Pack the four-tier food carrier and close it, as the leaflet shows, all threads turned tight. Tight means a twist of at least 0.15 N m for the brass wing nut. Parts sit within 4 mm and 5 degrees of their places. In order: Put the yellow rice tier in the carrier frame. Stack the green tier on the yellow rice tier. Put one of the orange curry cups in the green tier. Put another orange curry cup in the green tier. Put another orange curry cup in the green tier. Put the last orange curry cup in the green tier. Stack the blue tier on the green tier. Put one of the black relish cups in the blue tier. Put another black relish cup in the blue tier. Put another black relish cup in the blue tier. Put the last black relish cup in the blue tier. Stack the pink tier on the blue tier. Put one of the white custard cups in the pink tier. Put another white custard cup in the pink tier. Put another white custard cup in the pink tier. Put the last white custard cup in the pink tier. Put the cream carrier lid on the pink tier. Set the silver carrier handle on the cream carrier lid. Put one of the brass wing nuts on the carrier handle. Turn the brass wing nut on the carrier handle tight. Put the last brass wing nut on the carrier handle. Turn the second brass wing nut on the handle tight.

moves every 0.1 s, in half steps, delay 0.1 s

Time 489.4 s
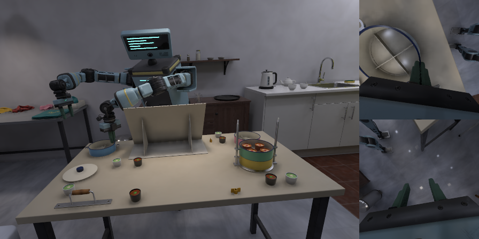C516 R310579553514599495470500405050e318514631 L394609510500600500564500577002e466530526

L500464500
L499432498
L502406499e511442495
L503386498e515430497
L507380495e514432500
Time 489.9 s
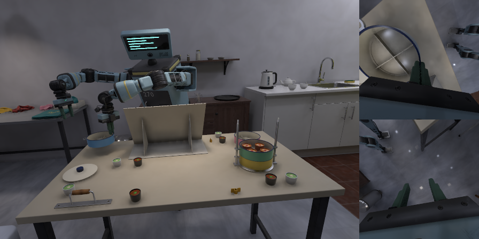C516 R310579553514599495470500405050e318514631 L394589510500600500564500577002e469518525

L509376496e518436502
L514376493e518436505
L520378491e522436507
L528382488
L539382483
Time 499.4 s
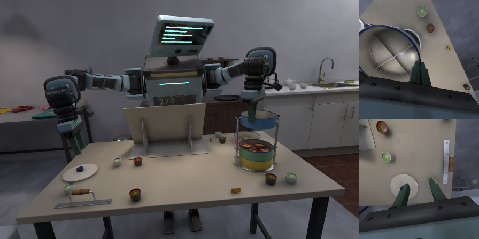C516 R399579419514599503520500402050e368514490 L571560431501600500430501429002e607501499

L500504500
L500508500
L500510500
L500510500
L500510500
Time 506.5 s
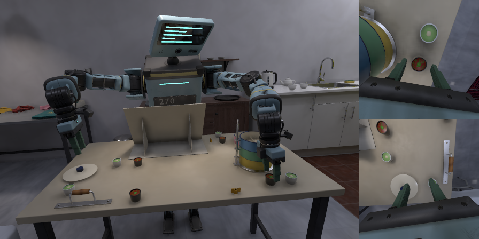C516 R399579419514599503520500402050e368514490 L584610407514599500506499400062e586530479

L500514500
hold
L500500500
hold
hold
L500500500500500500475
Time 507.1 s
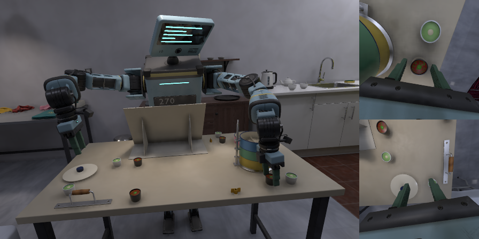C516 R399579419514599503520500402050e368514490 L584613407514599500506499400062e586531479

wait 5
L500500500500500500496
hold
hold
hold
hold
L500486500
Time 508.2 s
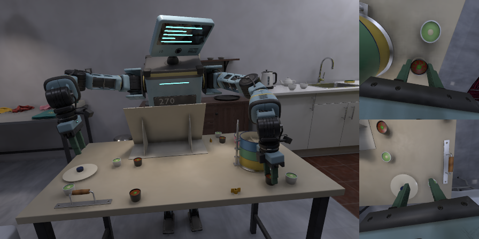C516 R399579419514599503520500402050e368514490 L584613407514599500506499400039e586531479

L500466500500502500500
L501436502500510500500
L502410506500520500500
L503392518500532500500e540424526
L504386531503544501500e546418538
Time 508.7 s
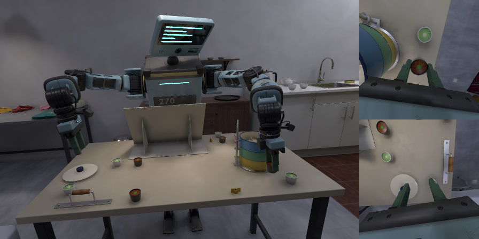C516 R399579419514599503520500402050e368514490 L584593409514599497491499400039e593518483

L510390549503550501500
L513400564500552500500
L516420579500548500500
L517442588503544501500
L515476577503534501500e557488568
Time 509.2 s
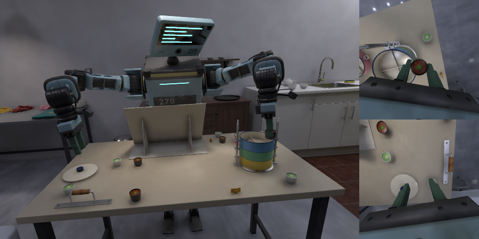C516 R399579419514599503520500402050e368515490 L588569427512599492448499415039e612504502

L512506560502524499500e545510551
L507524534502516499500e529522528
L503530515501510502500e514520510
L499518503e506514501
L500506500
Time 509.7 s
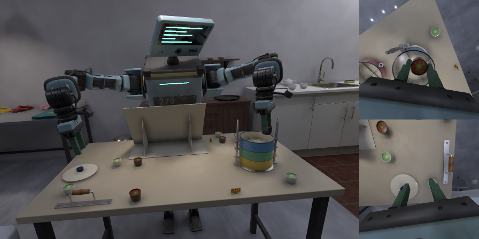C516 R399579419514599503520500402050e368514490 L590573436511599491436500423039e619507509

hold
hold
hold
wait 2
L501512502
L502526503
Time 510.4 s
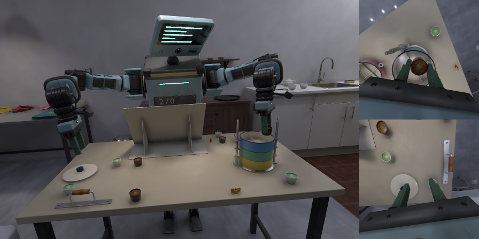C516 R399579419514599503520500402050e368514490 L590574436511599491436500423039e619508509

L502542503
L501552502
L501550502
L500540500
L500528500e497504492
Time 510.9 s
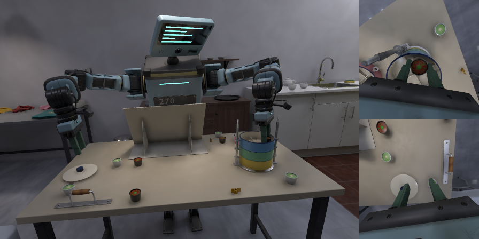C516 R399579419514599503520500402050e368514490 L590586436511599491437500423039e620513508

L500518500
L500508500
hold
hold
hold
L500500500500500500510
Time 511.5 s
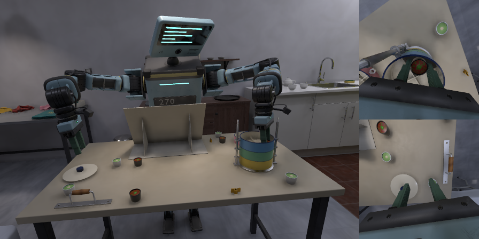C516 R399579419514599503520500402050e368515490 L590589436511599491436500423039e619513508

hold
hold
hold
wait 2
L500486500
L500468500
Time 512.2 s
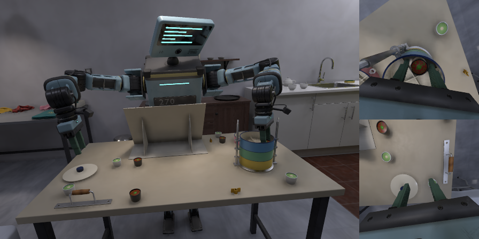C516 R399579419514599503520500402050e368515490 L590589436511599491436500423049e620513508

L499438498
L500414500
L500400500e494458509
L500406500
L499430498
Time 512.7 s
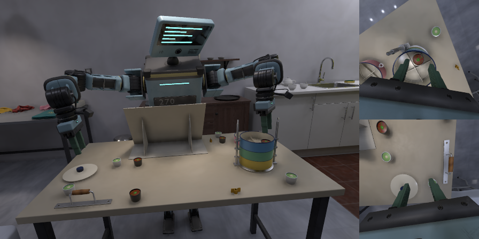C516 R399579419514599503520500402050e368514490 L590567436511599490436499423049e619504511

L500460500502500499500
L500480500
L500494500
hold
hold
B499498498
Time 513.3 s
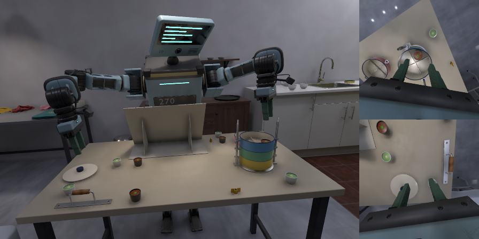C516 R399579419514599503520500402050e368514490 L590559436511599491436500423049e619503511

B499493492
B498486483
B496479474
B494474467
B493470463
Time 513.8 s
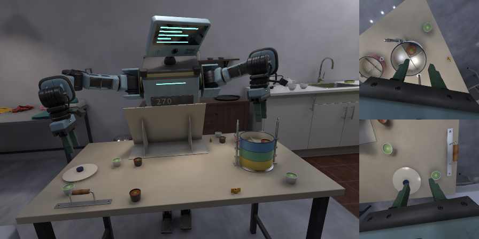C516 R384579426514599502514500401050e354514501 L575560431510599490432500427049e605503503

B493468461
B493468460
B494469462
B494472466
B495477471
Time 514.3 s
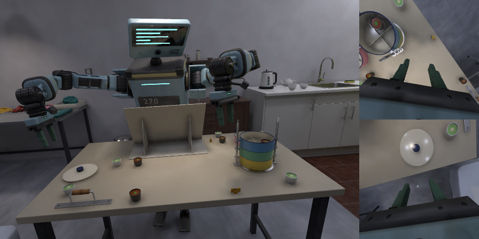C516 R346579446515599500499500400050e329514525 L537559423509599489422500438049e578503490

B497484478
B498491487
B499496495
B500495495
B501489488
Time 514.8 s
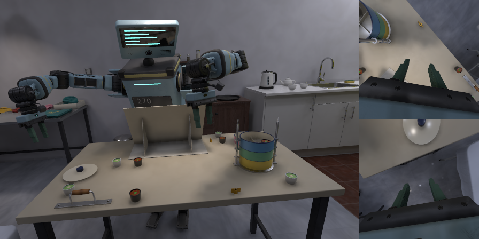C516 R333579456515599499494500400050e321514533 L522559422508599488418500442049e568503486

B502482478
B502475471
B502470466
B501468463
B501467462
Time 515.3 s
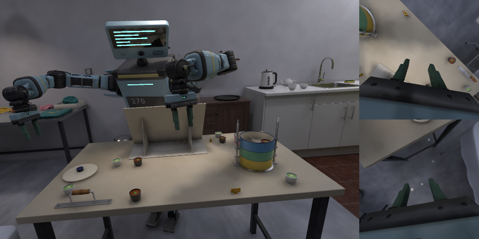C516 R310579471514599498484500401050e304514551 L494559418507599488413500451049e544503477

B502468463
B502471466
B501475471
B501480477
B501487484
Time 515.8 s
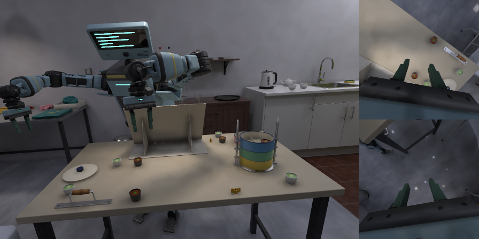C516 R282579494514599496471500404050e288514573 L458559418506599487407500462049e517503470

B500494492
hold
hold
hold
hold
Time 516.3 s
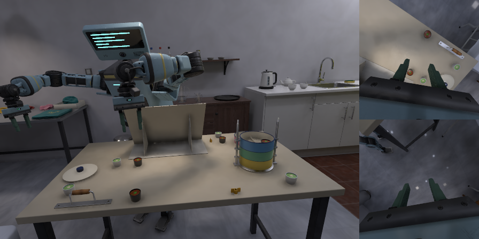C516 R279579498514599495469500405050e287514575 L453559418505599487407500464049e514503469

hold
hold
hold
L500510493500502500512
L501522484500506500500
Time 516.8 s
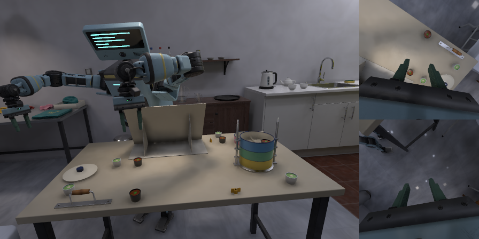C516 R278579498514599495469500405050e286514575 L453560418505599487406500465049e514503469

L502540472500514500500
L503556459500522500500
L502572447500532500500
L501582438500540500500e472534481
L502588436500542500500
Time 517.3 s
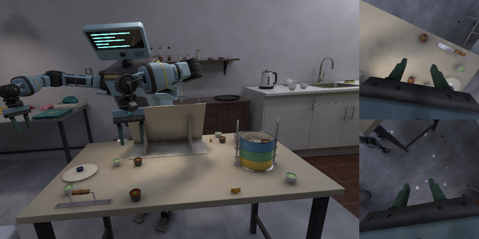C516 R278579498514599495469500405050e286514575 L453575408502599486401500485061e509511465

L502586436500542500500
L502578443498536501500
L501564453497526499500
L502544467497516499500
L498526480500508500500
